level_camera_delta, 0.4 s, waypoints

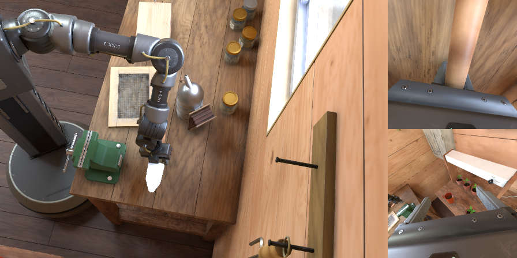R -928 875 173, 62 50 -60, -71 3 -70, 110. L -52 1403 446, 21 97 -13, 96 -23 -16, 26. Camera 2272, 5 92 38, 100 -5 0

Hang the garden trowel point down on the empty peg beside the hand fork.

R499500500 L501467499502507492490
